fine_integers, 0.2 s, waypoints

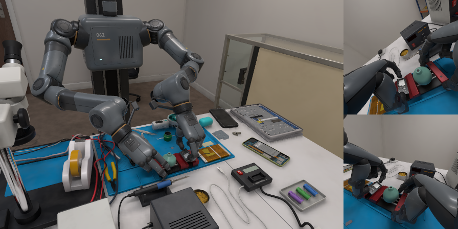R 725 -20 29, 2 56 -83, 99 11 10, 55, tips 17 11 123, 27 79 125, 6 86 125, -14 42 56. L 726 78 39, 1 0 -100, -99 -15 -1, 24, tips 16 -19 108, 26 -73 109, 6 -45 63, -14 -42 57. Camera 1196 -231 492, -78 40 -48, 43 90 6
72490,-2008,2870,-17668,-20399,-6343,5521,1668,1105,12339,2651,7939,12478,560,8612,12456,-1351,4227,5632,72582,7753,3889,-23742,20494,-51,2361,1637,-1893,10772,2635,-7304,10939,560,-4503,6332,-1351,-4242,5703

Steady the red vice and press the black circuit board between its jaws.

72529,-1987,2842,-17686,-20379,-6339,4036,1777,2158,12264,2689,8005,12445,560,7811,12367,-1338,4231,5622,72579,7719,3718,-23713,20536,-38,841,1762,-2552,10589,2633,-6577,10707,560,-4506,6320,-1335,-4248,5734
